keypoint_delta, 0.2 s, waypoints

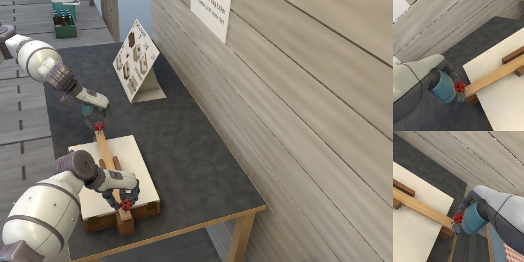R -161 917 771, 6 100 3, 92 -7 38, 16, tips 21 33 152, 24 82 154, 9 56 79. L -325 917 1169, 0 100 0, -93 0 -38, 17, tips 22 -32 153, 23 -82 154, 9 -56 79. Base. Camera 1050, 5 62 78, 100 -7 0

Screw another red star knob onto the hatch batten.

R502505502514499506486501495t505528491i504472490m500500500 L501500500515501506486501494t501487497i501513496m500500500 B500500500
